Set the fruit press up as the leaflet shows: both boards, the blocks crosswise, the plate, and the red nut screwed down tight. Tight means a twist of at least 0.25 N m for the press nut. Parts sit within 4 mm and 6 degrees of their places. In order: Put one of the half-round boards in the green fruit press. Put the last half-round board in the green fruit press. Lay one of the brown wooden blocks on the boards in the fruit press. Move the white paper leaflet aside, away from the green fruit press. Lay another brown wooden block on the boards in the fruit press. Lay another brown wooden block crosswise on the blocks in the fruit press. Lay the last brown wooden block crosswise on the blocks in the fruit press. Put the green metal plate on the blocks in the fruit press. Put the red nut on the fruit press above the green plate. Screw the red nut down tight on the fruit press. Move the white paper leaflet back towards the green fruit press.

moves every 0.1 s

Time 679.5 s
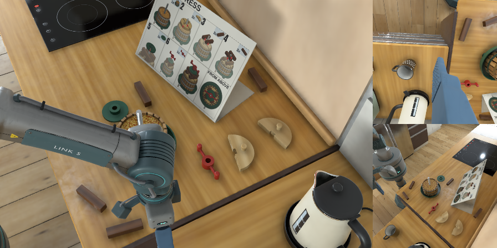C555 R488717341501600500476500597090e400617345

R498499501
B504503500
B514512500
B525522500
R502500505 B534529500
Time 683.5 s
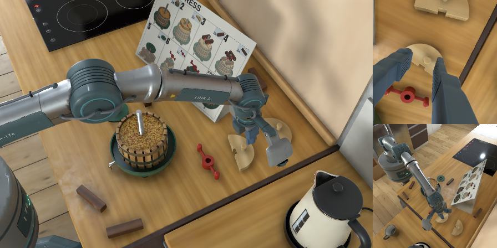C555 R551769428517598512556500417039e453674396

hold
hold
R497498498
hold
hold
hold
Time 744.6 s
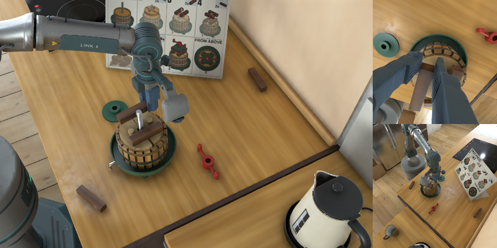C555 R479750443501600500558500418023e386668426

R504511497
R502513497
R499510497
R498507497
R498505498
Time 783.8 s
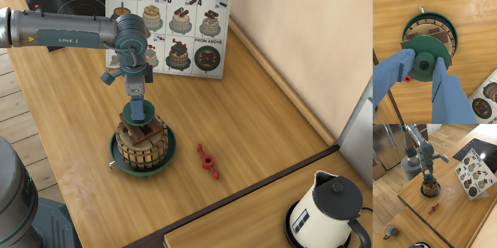C555 R470736435499600500493500600035e377663423

R499510500
R498512500
R498511500
R498508500
R499506500
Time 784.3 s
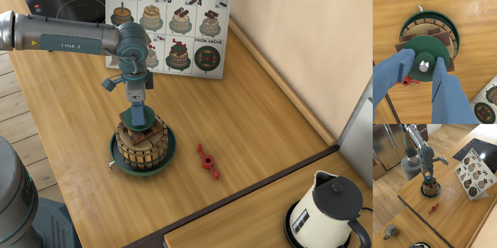C555 R470743435499600500493500600035e377663423

hold
hold
hold
R499499500500500499514
R499499500500500499510
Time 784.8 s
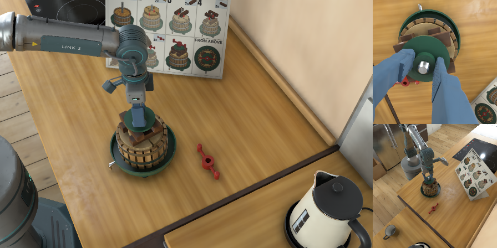C555 R470744435500600500493500600035e377663423

R498498500500500500500
hold
R499499500
hold
R499497500
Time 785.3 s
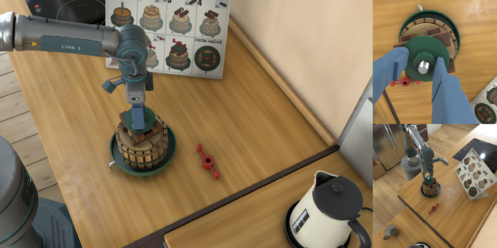C555 R470744435500600500493500600045e377663423

R499494501
R499488502
R498481502
R499477500500499500500
R502476498500495500500
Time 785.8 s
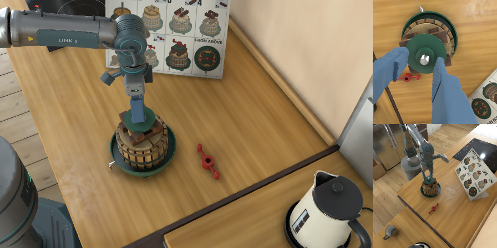C555 R470736435500600500491500600045e376663423

R509483495500487500500
R518494492500475500500
R524502489500467500500
R526506488500464500500
R526507487500463500514
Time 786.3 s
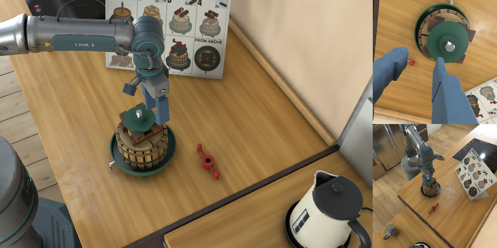C555 R482735430500600500442500581045e386667422

R526510487500463500500
R526515488500463500500
R526519488500462500500
R526524488500462499500
R526529488500463499500
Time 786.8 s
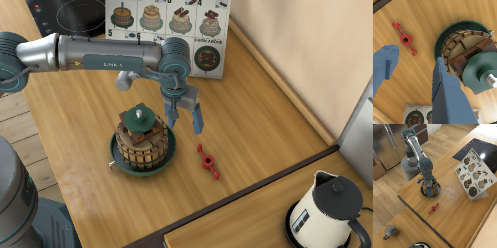C555 R497745423500600500403500524059e400678420

R525534488500463499500
R526539487500463499500
R525541488500464499500
R525540489500465499500
R521534491500469499500
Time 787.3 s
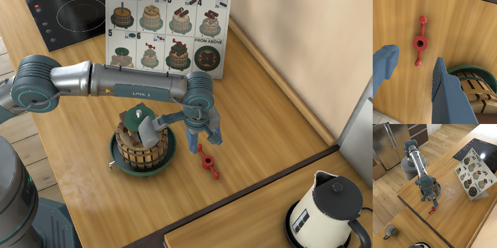C555 R511767417499600501409500458059e415693417

R517528492500475499500
R510517495499484499500
R504507498499493499500
hold
hold
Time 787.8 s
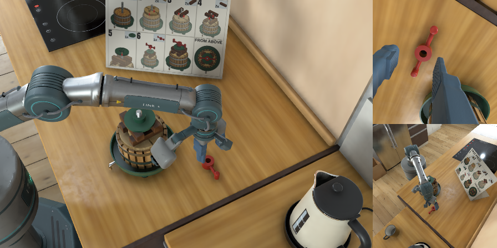C555 R515773414500600500420500440059e420700416

hold
hold
hold
R498499502
hold
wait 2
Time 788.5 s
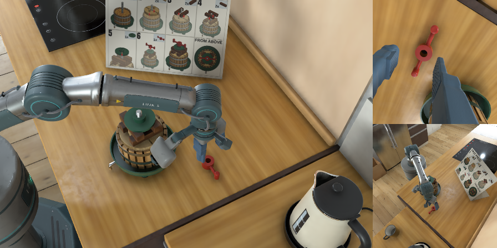C555 R515773415500600500419500441059e420700416

R499510500
R500522500500499500500
R500527501
R500524501
R499518501
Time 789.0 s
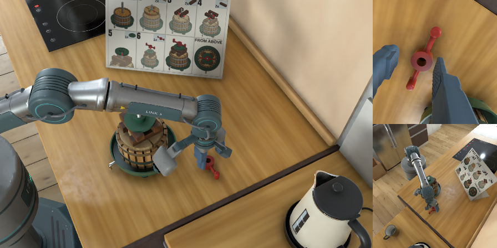C555 R516785415500600500420500440059e422703416

R500512502
R500506502
R500503502
hold
hold
R498498500500500500460
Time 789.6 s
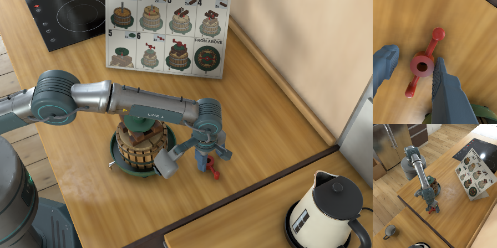C555 R516788415500600500420500440059e423705416

R498498500500500500460
R499499501500500500460
R499499501
R498499501500500500460
R498499500500500500490
R498498500500500500490
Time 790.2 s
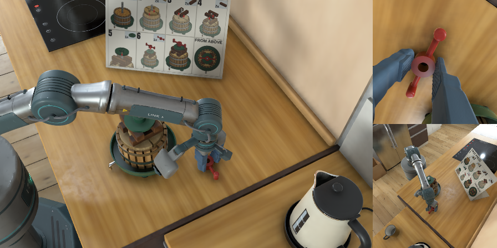C555 R516788415500600500420500440037e423705416

R499492500500500500490
R499485500
R499478501
R498475501500500499500
R498482501
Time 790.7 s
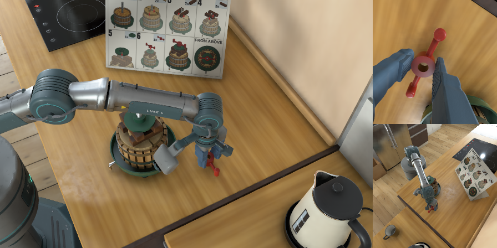C555 R516781415500600500420500440037e422703416

R499491501
hold
hold
R485476504500502500500
R472454507500503500500
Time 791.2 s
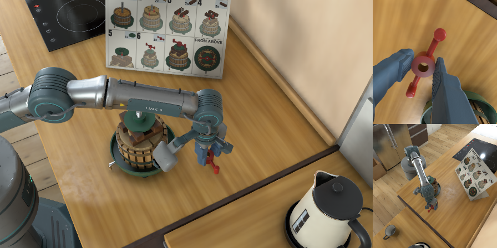C555 R515777416499600500419500441037e420700417

R466442509500504499500
R467446509500504500500
R469448508500504501500
R468447508500504501500
R468446509500504500500
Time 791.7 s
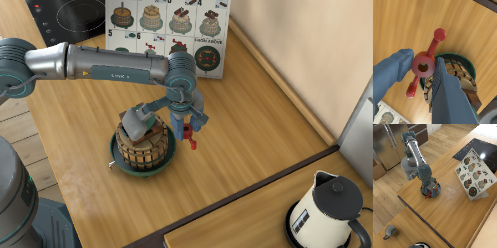C555 R498748420501600500415500447037e402679418

R467447509500504500500
R465453509500504501500
R463462510500505501500
R458480511500505501500
R455497512501505500500
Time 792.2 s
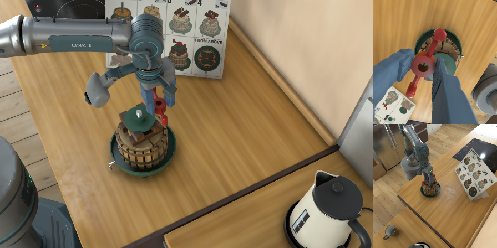C555 R479728425501600500411500454037e383666420

R461505510501505500500
R470505508500504501500
R484503505
hold
hold
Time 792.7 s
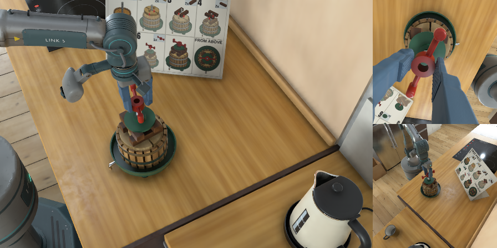C555 R466731429500600500409500459037e372660420

R499498499
hold
hold
hold
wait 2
R499504499
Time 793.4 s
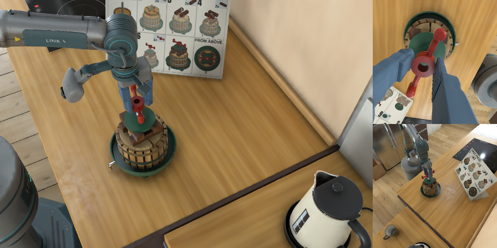C555 R466731428500600500409500459037e372660420

R499510498
R499511498
R500506499
R499502500
R498500500500501500500
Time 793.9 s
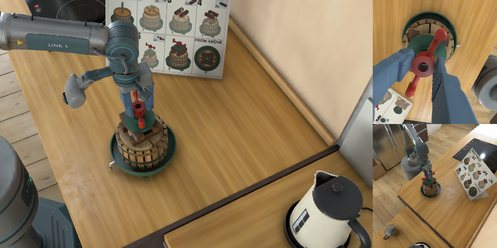C555 R466735428500600500409500459037e372661420

R497500501500508500500
R497500502500516500500
R497500504500527500500
R497500505500536500500
R499500507500542500500
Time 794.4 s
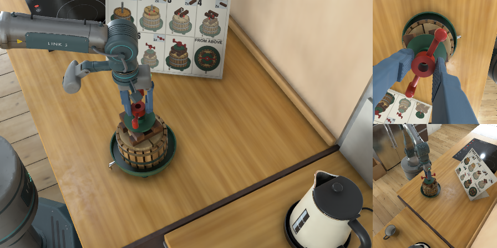C555 R466735429500600500400500496037e372661421

R500500507500546500500
R502500507500549500500
R503500506500549500500
R505500505501549499500
R506500504501549499500
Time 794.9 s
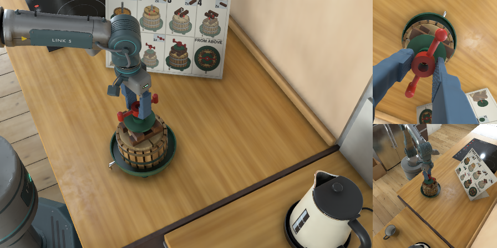C555 R467736433499600500435500576036e374661422

R507500502500549499500
R507500501500549499500
R508500499500549500500
R508500498500549500500
R507500496499548499500
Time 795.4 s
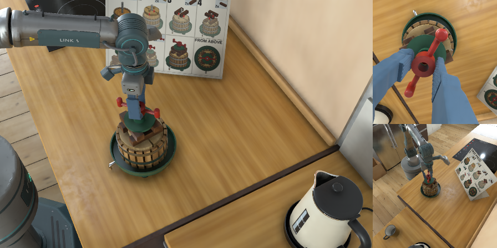C555 R471736435499600501522499598036e378663423

R507500494499548499500
R506500493499549499500
R505500491499549500500
R503500490499549500500
R502500490499549500500
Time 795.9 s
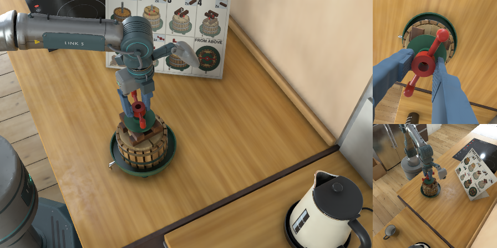C555 R474736432500600501591499542036e380664422

R500500489499549500500
R499500489499548500500
R497500490499544501500
R496500491499538501500
R496499492499530501500
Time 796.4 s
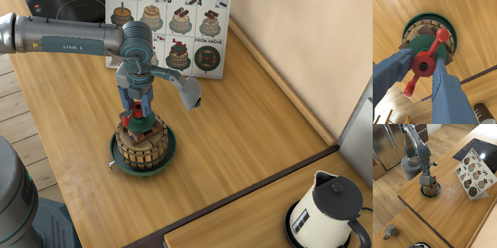C555 R475736429501600501591499459036e379664421

R496499494499521501500
R497496495499511501500
R497493497
hold
R498492497
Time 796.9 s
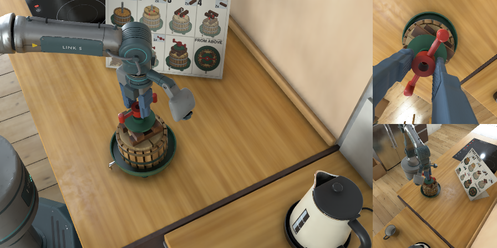C555 R474736428501600500581499441036e379664420

hold
hold
R498494497500500501514
hold
hold
R500499501500499500500
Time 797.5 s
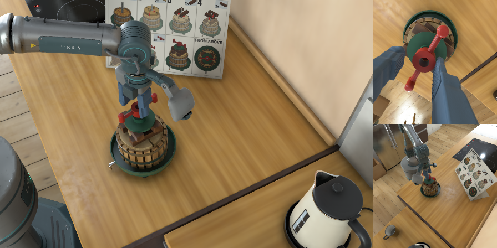C555 R474734427500600500581500441050e379664420

R500497501
R501493499
R503488497
R506485497
R510486494500500500460
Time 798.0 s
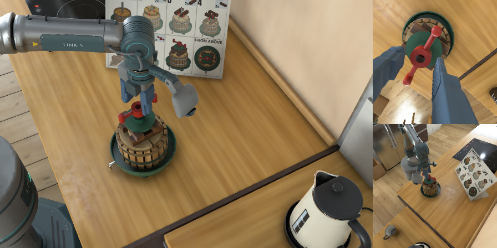C555 R477729426501600500581500442050e381665420

R514492488500500500460
R513500483500500500460
R507508482500500500460
R496513483500500500479
R485516485
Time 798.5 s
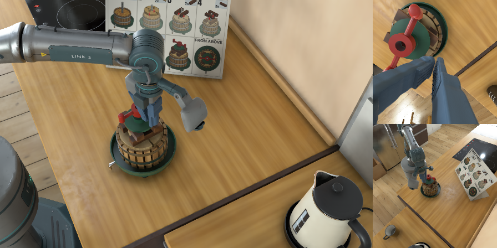C555 R480733417500600500581500442000e386667417

R476513488
R472507491
R466501498500497500500
R458499507500492500500
R457499525500488500500
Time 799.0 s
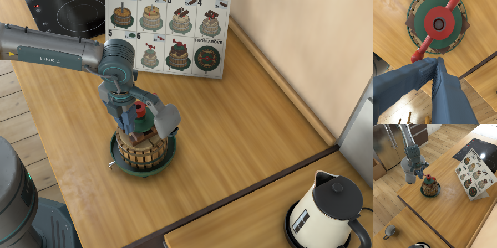C555 R462736416501600501585500448000e370660417

R464499546499485500500
R483499559499483500500
R508499564500483501500
R533500553501483501500
R552501535501483501500
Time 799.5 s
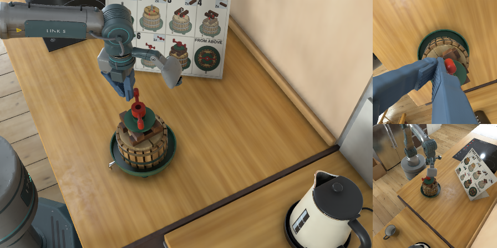C555 R465736444500600499597500477000e370660424

R560500509501484500500
R560500482502484500500
R546499458502483499500
R525500441501483499500
R498498436500484499500
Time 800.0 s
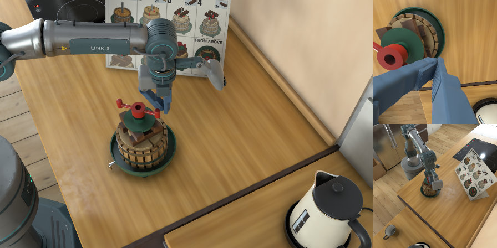C555 R488737428499600500600501508000e393672423

R472498441500484499500
R451498461500484499500
R438499485500484499500
R438499512499483500500
R447499536499483501500
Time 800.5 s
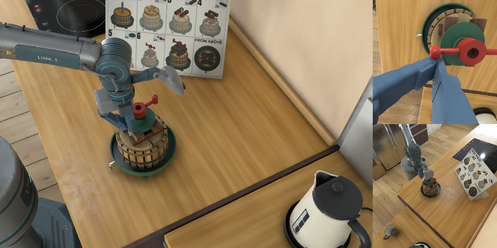C555 R461737419501600500592499538000e369659417

R468499554500483501500
R493500564500484501500
R520500560500484501500
R542500548500483501500
R556500524501483500500
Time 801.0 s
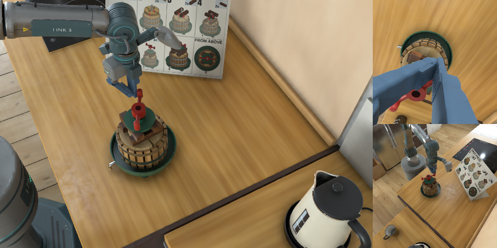C555 R468737447500600499576501565000e373661426

R562500498502484500500
R553499471502484500500
R538500449501484499500
R513499438501484499500
R486499437500483499500
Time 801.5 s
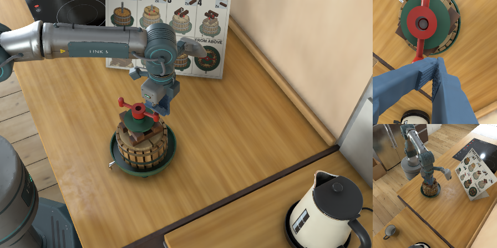C555 R486738426499600501552500585000e392672422

R462499450500483499500
R444498470500484499500
R437498497499484500500
R439499523499483500500
R455500545499483501500
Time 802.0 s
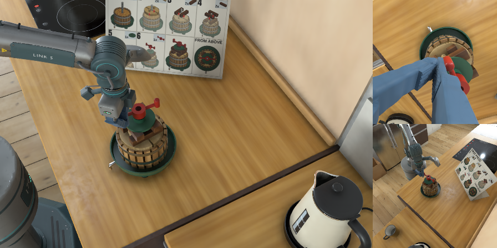C555 R458738421501600500523499597000e366658418

R477499560500484501500
R505499563500484501500
R530500556500483501500
R549500537501483501500
R560500513501484501500
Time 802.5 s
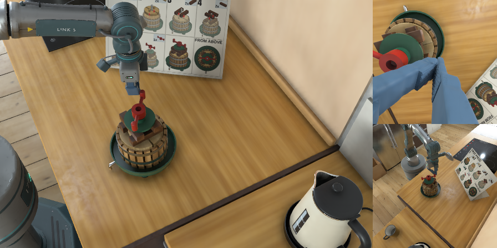C555 R469738447500600499492501600000e374662426

R559500485501484500500
R549500461501483499500
R526499444501483499500
R498499437501484499500
R476499446500485499500
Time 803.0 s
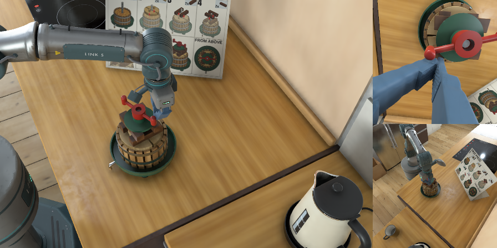C555 R484739424500600501462499592000e390670421

R462498463500486499500
R461499482499488500500
R465499495499491500500
R476495501499494500500
R488486502
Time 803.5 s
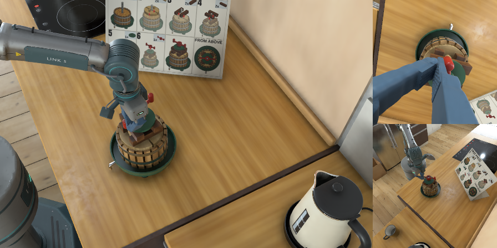C555 R467738417501600500446500584000e373661417

R497479504
R499477508500500501500
R499481519500500501540
R499490533500500500540
R499497539500500500540
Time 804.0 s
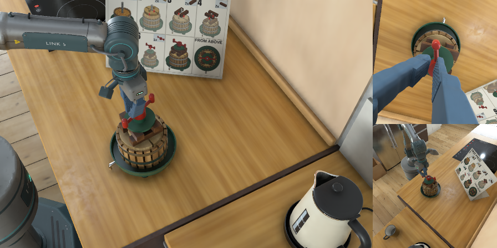C555 R467730427500600500446500584021e372661419

R498499536500500500540
R498499525500500500524
R499499512
R499499502501500500500
hold
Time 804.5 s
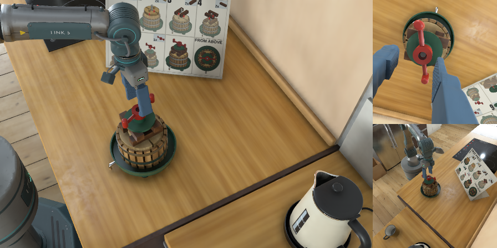C555 R467730436500600500446500584059e373661423

hold
hold
R496504498500486500500
R494509495500473500500
R494513495500476500500
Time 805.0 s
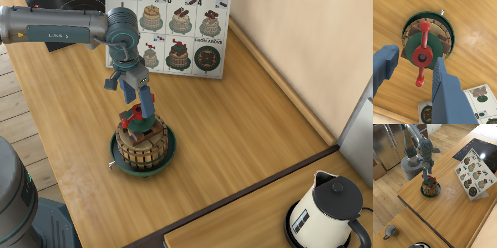C555 R466732434500600500427500568059e372661422

R496515496500486500500
R500514497500494500500
R501510497500498500460
R501505498500500500460
R499501499500500500460
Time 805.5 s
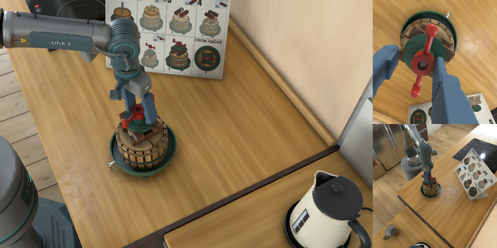C555 R466738433500600500421500562053e373661422

hold
R498499500500500500460
R497498501500501500490
R498498501500502500490
R498498502500508500490
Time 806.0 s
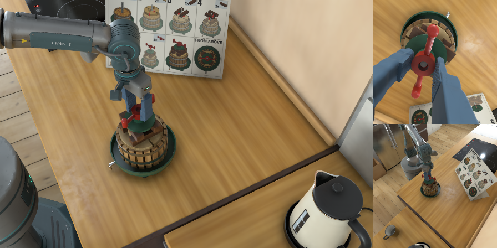C555 R467739433500600500423500563037e373661422

R499499503500516500500
R501499504500526500500
R502499504500534500500
R504499504500541500500
R505499503500546500500
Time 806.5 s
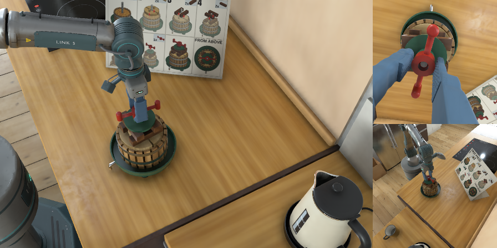C555 R469739435500600500471500596037e375662422

R506499502500548500500
R506499500499548500500
R506499499499548499500
R506499497499548499500
R505499495499547499500
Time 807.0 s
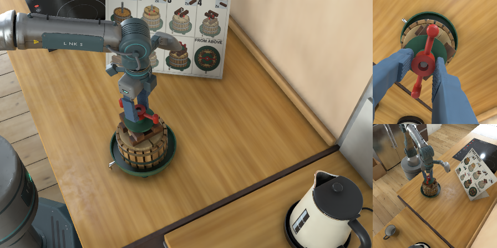C555 R473739434500600501557499582037e379664423

R504499494499547500500
R503499493499548500500
R502499492499548500500
R500498491499548500500
R498498491499547501500
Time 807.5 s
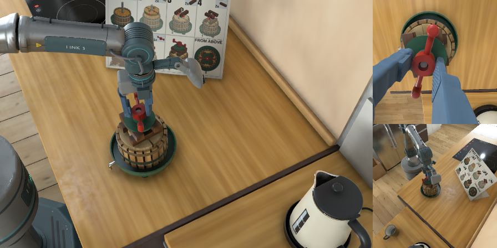C555 R475739431501600501600499507037e380664422

R497498492499543501500
R496498492499538501500
R495498494499530501500
R496498495499522501500
R496498497499513501500
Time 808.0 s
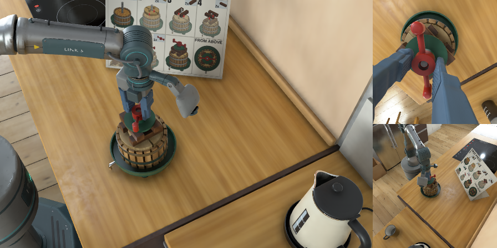C555 R475739428501600500589499454037e379664421

R497498499500506501500
hold
R497498500
R497498500500502501500
R497498499500507501500
R496498499500513501500
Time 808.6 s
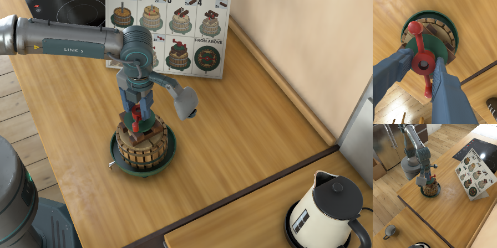C555 R475739428501600500586499449037e379664421

R495498499500518501500
R495499499500519500500
R495499499500518501500
R495499499500516501500
R496499500500510501500
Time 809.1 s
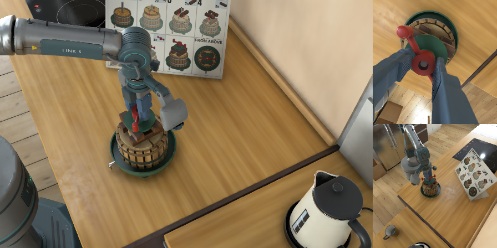C555 R474739427501600500567499426037e379663420

hold
hold
R496499501500502501500
R496499501500501501525
hold
hold
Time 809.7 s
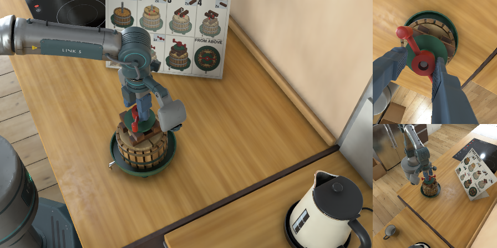C555 R474739427501600500566499425058e379663420

hold
R496498500
R497492499
R499484497
R499472497500500500500
